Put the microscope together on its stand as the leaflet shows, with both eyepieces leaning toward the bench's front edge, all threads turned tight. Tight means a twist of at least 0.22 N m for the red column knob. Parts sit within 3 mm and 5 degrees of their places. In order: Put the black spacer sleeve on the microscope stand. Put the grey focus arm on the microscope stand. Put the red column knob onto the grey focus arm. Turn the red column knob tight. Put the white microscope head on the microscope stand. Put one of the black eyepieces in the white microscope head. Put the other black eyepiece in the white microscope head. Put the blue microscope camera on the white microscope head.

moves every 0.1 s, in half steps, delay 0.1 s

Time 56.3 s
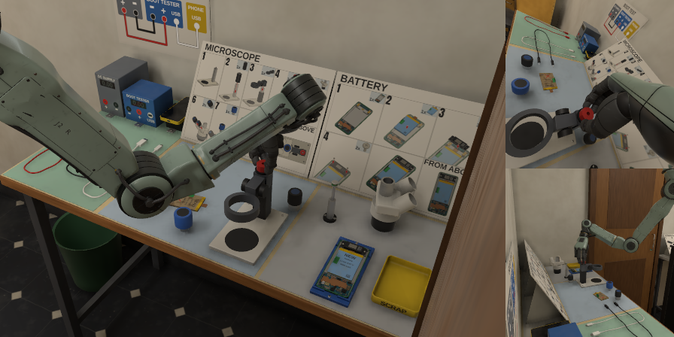C536 R510674491499600500466500594022t518534648i531575649m509576650r487549575e452646433

R497498500500586497500t505530490i497487496m499484493r500500497
R497498500500586497500t506534488i497485495m499482492r500501497
R497498500501574498500t506538486i497483494m499480491r500501497
R499498502500544500500r500501497
Rt507537486r500501497
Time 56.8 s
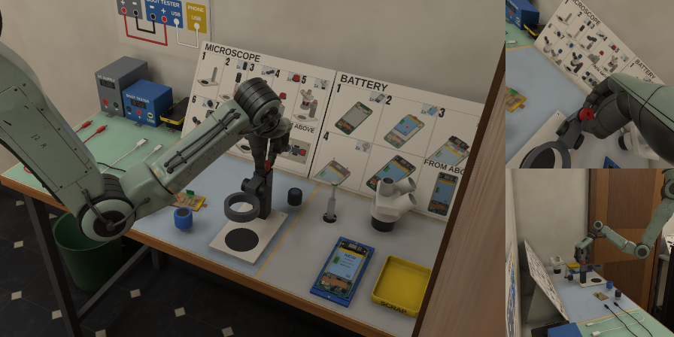C536 R509674491500600501536499593022t517534648i531574649m509576650r487550570e434654427

Rt509537486i498484494
hold
R499498502500508500500r500501499
R499498502500534500500
R499498502500562500500
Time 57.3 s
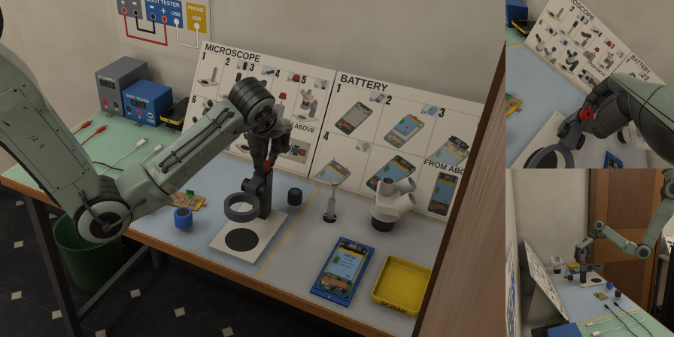C536 R510674491500600501544499590022t517534649i532574649m510576650r487551568e432655427

R498498503500572500500t509536487i497485495
R498498503500574500500
R499498502500574500500
R499498502498562499500
R499498504498532499500t510534488i497486495m497481491
